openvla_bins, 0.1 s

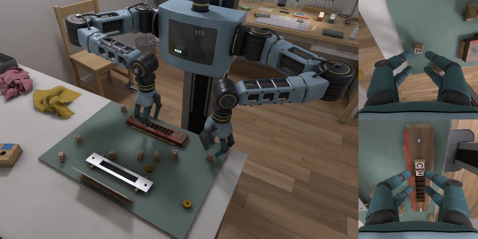R -117 -7 889, -4 74 67, 50 -57 66, 26, tips 19 -21 131, 19 21 131, -19 20 131, -19 -19 130. L 121 94 797, -3 75 66, -77 -45 46, 24, tips 19 20 131, 19 -20 131, -19 -20 131, -19 20 131. Base. Camera 659, 4 -75 -66

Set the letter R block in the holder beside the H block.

112 131 122 127 149 146 55 128 128 128 128 128 128 128 128 128 128 128 128 128 128 128 128 128 128 55 128 128 128 128 128 128 128 128 128 128 128 128 128 128 128
